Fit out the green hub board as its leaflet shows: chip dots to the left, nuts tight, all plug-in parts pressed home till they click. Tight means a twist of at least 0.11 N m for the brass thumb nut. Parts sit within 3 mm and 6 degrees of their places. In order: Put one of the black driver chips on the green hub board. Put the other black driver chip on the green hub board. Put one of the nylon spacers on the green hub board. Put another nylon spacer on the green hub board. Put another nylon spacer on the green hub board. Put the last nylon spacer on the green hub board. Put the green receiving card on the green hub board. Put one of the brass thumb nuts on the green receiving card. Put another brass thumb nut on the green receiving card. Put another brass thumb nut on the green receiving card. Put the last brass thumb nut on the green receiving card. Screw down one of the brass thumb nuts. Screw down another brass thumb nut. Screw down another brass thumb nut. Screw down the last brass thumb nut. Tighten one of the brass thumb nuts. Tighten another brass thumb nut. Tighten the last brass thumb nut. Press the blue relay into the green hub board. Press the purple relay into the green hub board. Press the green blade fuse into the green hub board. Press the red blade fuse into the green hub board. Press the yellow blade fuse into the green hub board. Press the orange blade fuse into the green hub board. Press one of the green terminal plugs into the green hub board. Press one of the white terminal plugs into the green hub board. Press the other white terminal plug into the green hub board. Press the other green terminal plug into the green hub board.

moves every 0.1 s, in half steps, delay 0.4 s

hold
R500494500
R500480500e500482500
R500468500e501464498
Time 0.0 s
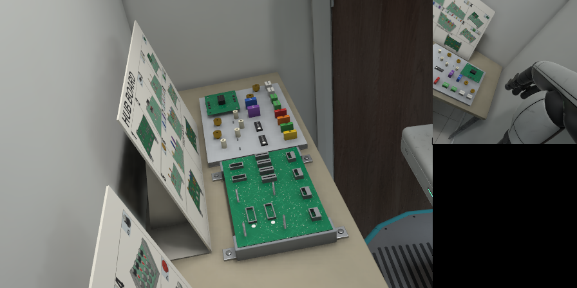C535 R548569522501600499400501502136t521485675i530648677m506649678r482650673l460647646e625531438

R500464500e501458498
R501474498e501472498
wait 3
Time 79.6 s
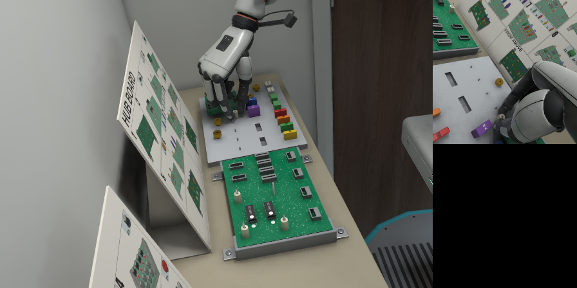C535 R487636475501600500419500441000t521551677i523580678m509562605r486557593l470555585e595527459

Rm500500496r500501496
R502496501m500500496r500501496l500501497
R502492501m500500496r500501496l500501497
R500486500m500500496r500501496l500501497
R501480498m500500496r500501496l500501497
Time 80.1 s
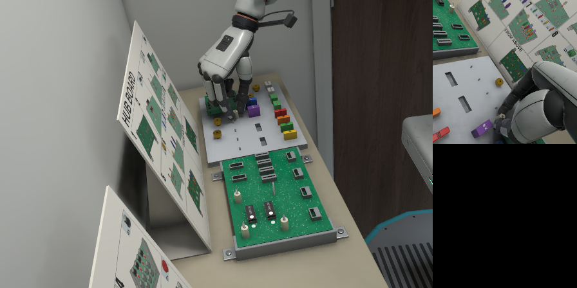C535 R487636475501600500419500441000t521552677i523579678m509562598r486558587l470557578e595527460

R503474500i501490497m500500496l500501497
R503472500m500501496r499501497
R502480501
Rr499502499l500501499
hold
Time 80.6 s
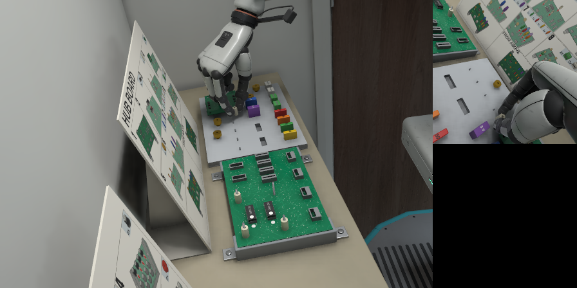C535 R487632475501600500419500441000t521552677i523579678m509563592r486559581l469559574e597527459

hold
R506488479500504500500
R512480456500508500500
R517478431502512501500
R520480414500516503500
R523482401499518502500
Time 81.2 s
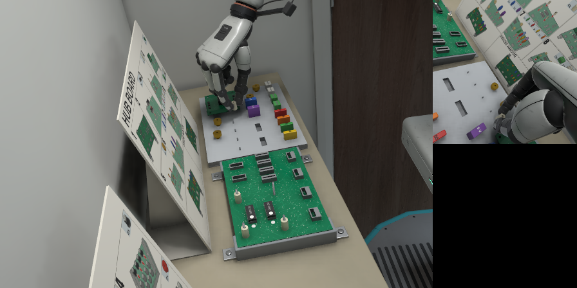C535 R487629475501600499419500442000t521553677i523580679m509564589r485561580l469560572e599526458

R526484398499520502500
R524486396499520502500
R524486396498520503500
R523490401498518503500
R524492406498518503500
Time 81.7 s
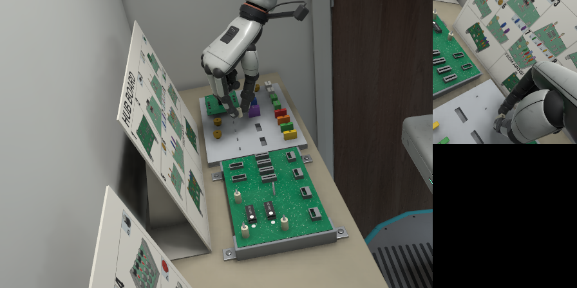C535 R492624454500600500411500454000t521553677i523580679m509564589r485561580l469560572e614523450

R522492412498516503500
R521494417497516500500
R518496420497516500500
R517498421497514500500
R518500423497514500500
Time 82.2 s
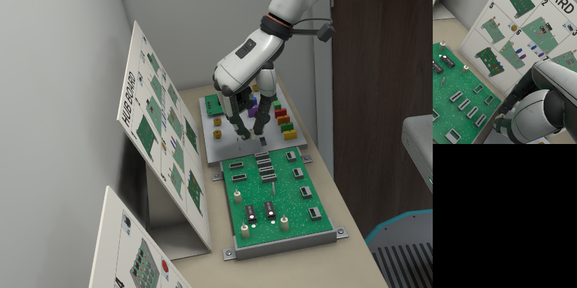C535 R497622427498600500404498470000t521553677i523580679m509564589r485561580l469560572e627524449

R517502431497514500500
R512504443497510500500
R510506459497508500500
R507508475
R504506488
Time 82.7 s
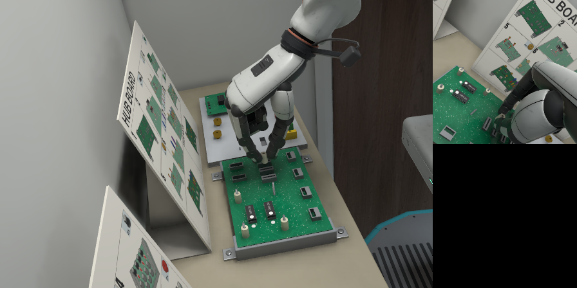C535 R502621405497600500401497484000t521553677i523580679m509564589r485561580l469560572e626524451

hold
hold
R500498503500502500500
hold
hold
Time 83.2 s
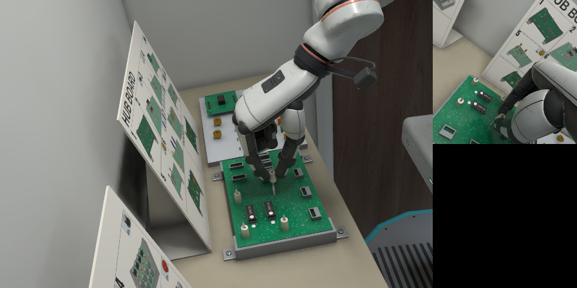C535 R503623397496600499401496489000t521553677i523580679m509564589r485561580l469560572e624523451

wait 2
R500500503
R502500504
hold
R500498503
hold
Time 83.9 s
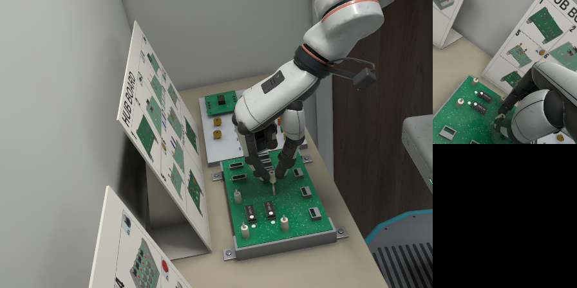C535 R503623397496600499401496490000t521553677i523580679m509564589r485561580l469560572e624523451

hold
R502502501500500503500
R502504501502500504500
hold
R502502501
R502506501
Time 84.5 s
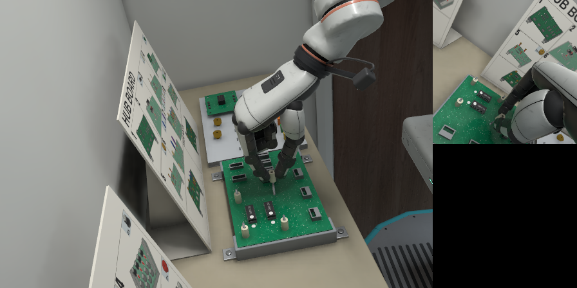C535 R503623397496600499401496490000t521553677i523580679m509564589r485561580l469560572e624523451

R502508501
hold
hold
hold
R499516502
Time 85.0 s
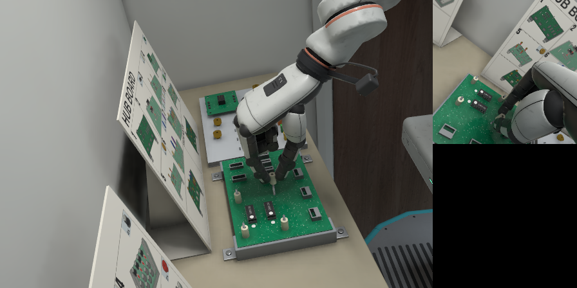C535 R503625397495600500401495490000t521553677i523580679m509564589r485561580l469560572e624523451

R499530502
R502534501498500499500
R502524501
R500514503
hold
hold
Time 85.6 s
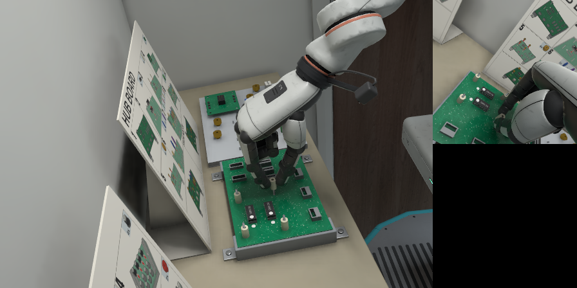C535 R503629397495600500401495490000t521553677i523580679m509564589r485561580l469560572e622523450

R502500501
Rt500507498i501492497
Rt500502499i500497499
Rt500499500i500501500
Rt500499500i500501500
Rt500498500i500502500
Rt500497500i499502500
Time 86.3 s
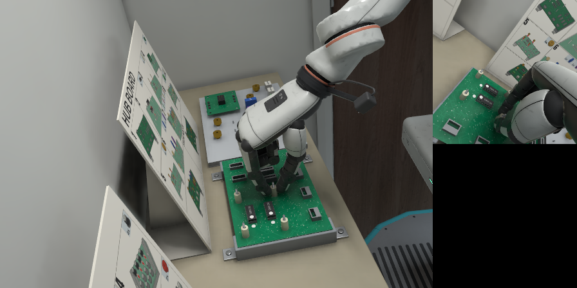C535 R503632397495600499401495490000t521552677i523580678m509564589r485561580l469560572e621523449

Rt500494500i499506500m500499502r500499502l500499502
Rt500494500m500500503r500498506l500500504
Rt500494500m500498510r500498505l501498505
Rt500495501i500501500m500499506r500498509l502497508
Rm499499510l501498505
Rm499500507r500499506l500500504
Rm499500507r500500503l500500502
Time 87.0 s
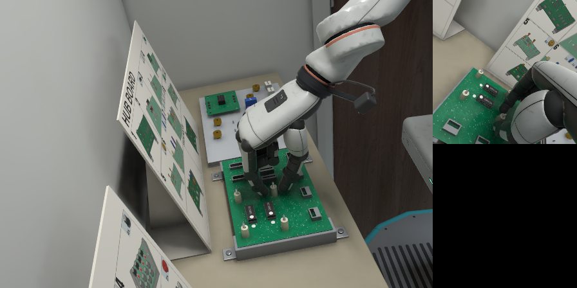C535 R503632397495600499401495490008t521546676i522587679m510563593r486559584l468559576e621523449

Rr500500503
Rl501499502
R502498501t501499500
R502484501
R500468503l501499501
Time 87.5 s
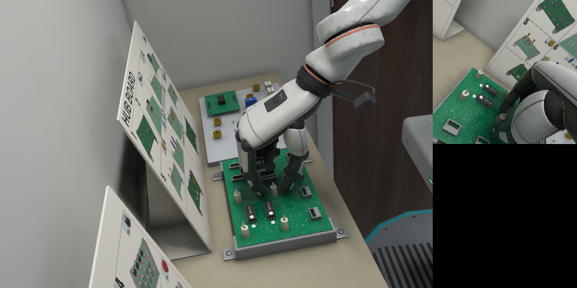C535 R503632397495600499401495490008t521545677i522587679m509562605r486557593l469557583e621523449

R500460503t500502500
R502466501
R500478500
hold
hold
hold
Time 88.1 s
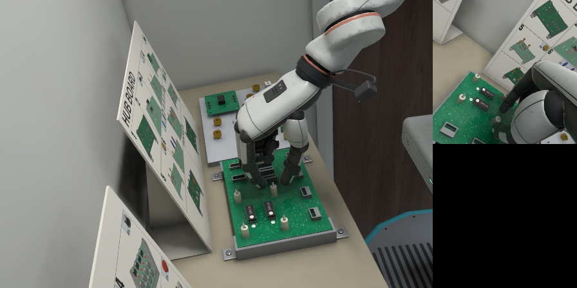C535 R503626397495600499401495490008t522545677i522587679m509562605r486557594l470555584e624523451

Rt499501500
Rt499494501i500509501m500500506
Rt499476504i501524504m499505530
Rt500459503i504540503m498535560
Rt500447498i506545499m499568565
Rt501460495i508538495m502582541
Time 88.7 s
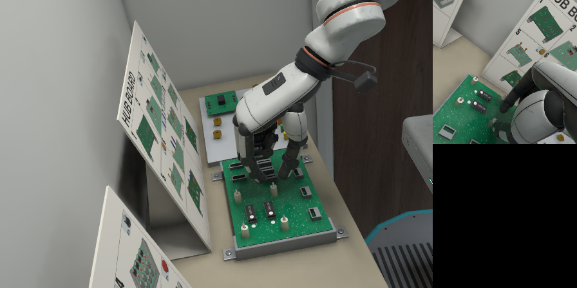C535 R503624397495600499401495490008t521545677i522588679m509561606r486557594l470555585e624523451

Ri508522495m502549512
Rm502526499
hold
hold
hold
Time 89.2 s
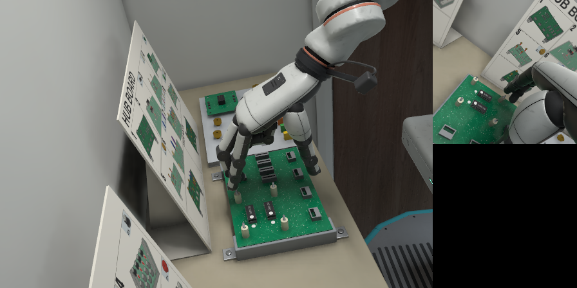C535 R503624397495600499401495490136t522486676i531646678m509641679r486557594l470555585e624523451

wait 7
R498492519t500506501i500499500m500497500
R493488538t500512501i500494500m500491500
R486488563t500516501i500491499m500487500
R482492580t500513500i501493499m500487500
R477494592t499512500i501492499m500487500
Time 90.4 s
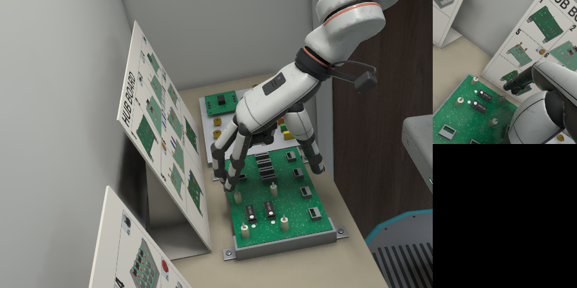C535 R503624397495600500401495490136t522484675i533645678m509649678r486557594l470555585e625523451

R477496599t499513500i500489500m500487500
R477500602t500515500i500488500m500488500
R476500604501500498500t500513500i500488500m500488500
R476502601t500510500i500488500m500488500
R476504601t500509500i500488500m500488500
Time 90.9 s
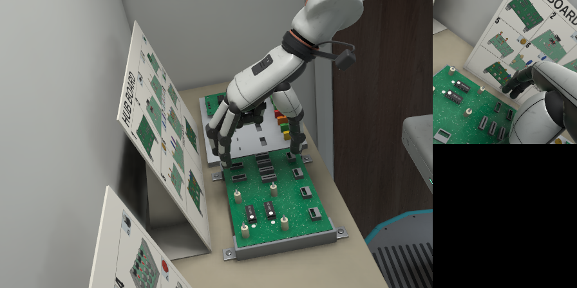C535 R499622417496600499401495490105t521505677i534632678m509631678r486557594l470555585e628524450

R477506602t500508500i500488500m500488500
R477506602t500508500i500488500m500488500
R477506602t500508500i500488500m500489500
R476506601t500509500i500488500m500489500
R477508602t500509500i500488500m500489500
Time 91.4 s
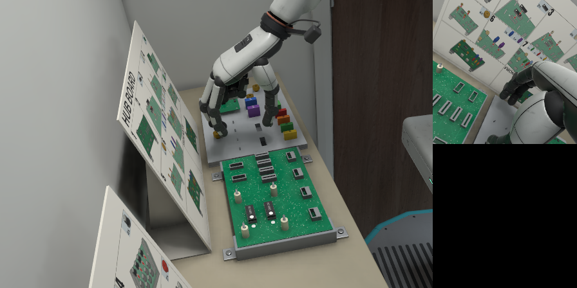C535 R492623444497600498401497489068t521523677i534613678m509612678r486557594l470555585e623523448

R478510598t500510500i500495500m500496500
R480510592t500503500i500496500m500496500
R480510586503502500500t500503500
R485510570i500497500
R488510557t501506498i499496499m500497499r500500497l500501498
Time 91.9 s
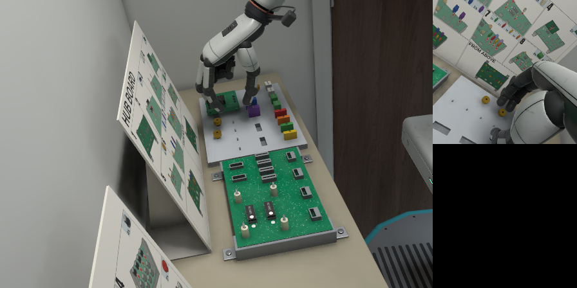C535 R486625472497600498401497489037t521536677i534594678m509594678r486557594l470555585e610524452

R492510539t500501500i500499500m500499500r501500500l500501500
R496510525t500501500i500501500m500501500r500500501l500500501
R498506512m500501501
hold
hold
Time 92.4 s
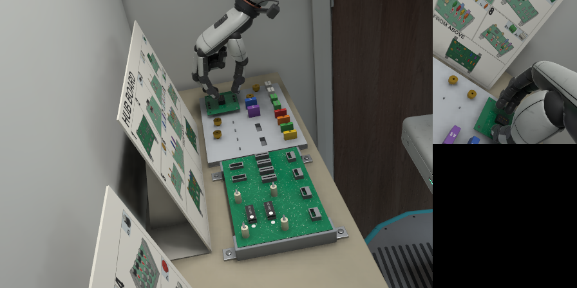C535 R482628491497600498401497490026t522542676i533590678m509591677r486557593l470556583e601526458

hold
hold
hold
R502498497
hold
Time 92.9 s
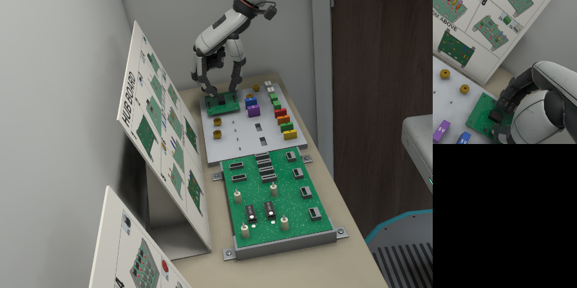C535 R481629494497600499401497490029t522541676i534591678m509591678r486557594l470555585e600526459

hold
hold
R494508498
R487518497
R490520497
R496514499
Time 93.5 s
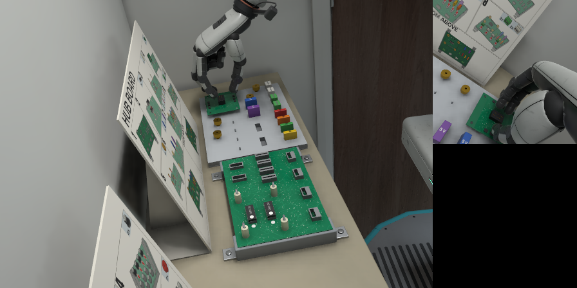C535 R481629494497600499401497490029t522541676i534591678m509591678r486557594l470555585e600526458

R500508500
hold
R500498500500500500500
hold
hold
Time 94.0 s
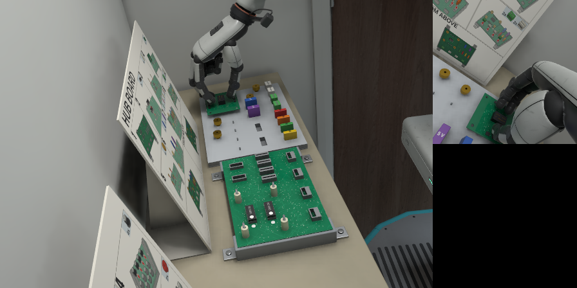C535 R479633493497600499401497490029t522542676i534591678m509591678r486557594l470555585e597527460

R503498500t500503500i500497500m500497500
Rt500505500i500495500m500495500
Rm500494500
Rt500504500i500495500m500494500
Rt500504500i500495500m500494500
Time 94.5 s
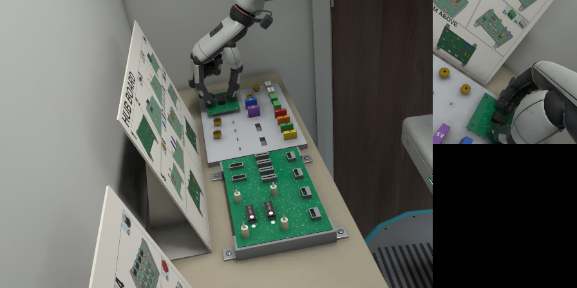C535 R479633493497600499401497490028t522542676i534591678m509591678r486557594l470555585e597527460

Ri500495500m500494500
Rt500499500i500495500m500500499
Rt500503499i500499499m500498498r500500499l500500499
Rt500509498i499498499m500496498r500500496l500500497
Rt501514496i499496498m499493498l501501496
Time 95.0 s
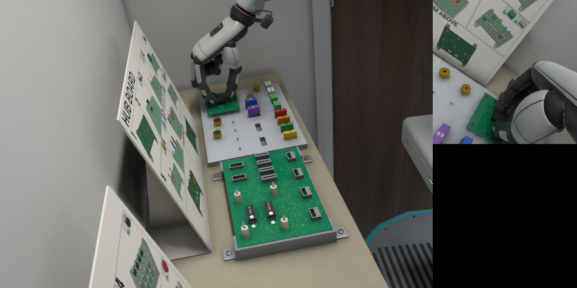C535 R479633493497600499401497490015t522547677i534583678m509583679r486557594l470555585e597527460

Rr500500496
Rt501513496i499494498m499493497r500500496l501501496
Rr500500496
R503496500r500501496l501501497
R503492500r500501496l501501497
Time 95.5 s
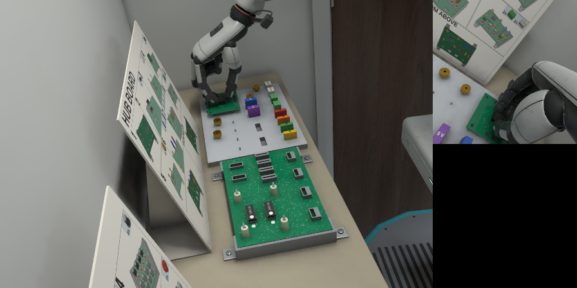C535 R479633493497600499401497490013t522548676i534583678m509582678r486557590l470556581e597527460

R500484500
R500476500r500501496l500501497
R502472501
R503472500r500501497l500501497
R503482500r499501497l500501497
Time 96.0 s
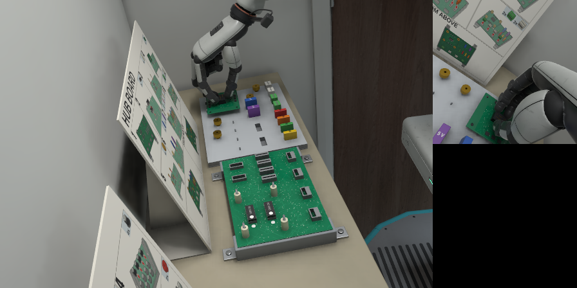C535 R479632493497600499401497490013t522548676i534583678m509582678r486558585l470558576e597527459

hold
Rr499502499
hold
R502496497
R503490480
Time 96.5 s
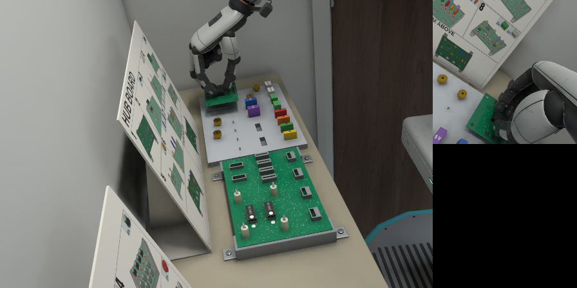C535 R479627493497600499401497490013t522548676i534583678m509582678r486559580l469559572e599526459

R507484459
R511482435
R517482418502498501500
R519484405
R520486401499498502500
R519490400499498502500
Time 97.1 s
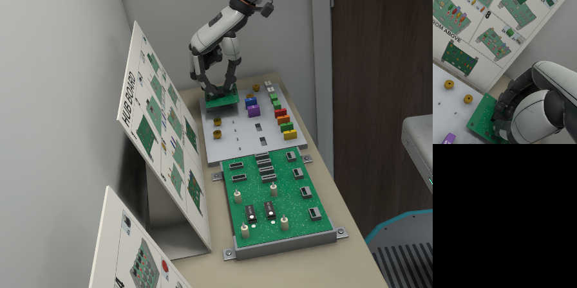C535 R480625485497600499401497490013t522548676i534583678m509582678r486560580l469559572e603525455

R517490398
R517490398
R518490401497498500500
R520492398
R519492400
